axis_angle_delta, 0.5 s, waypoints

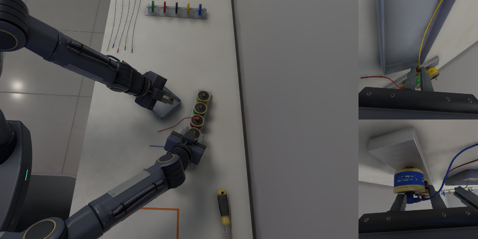R 700 197 52, 34 74 -58, -91 41 0, 44. L 620 323 54, 68 15 -72, 40 75 53, 9. Camera 606 -188 883, 5 46 -88, 100 2 7

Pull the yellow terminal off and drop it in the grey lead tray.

right position: 0.0 0.0 0.0; rotation: -0.50 -0.45 -0.73 0.1; gripper: 3.4
left position: 0.0 0.1 -0.9; rotation: 0.85 -0.52 0.02 2.3; gripper: 2.1
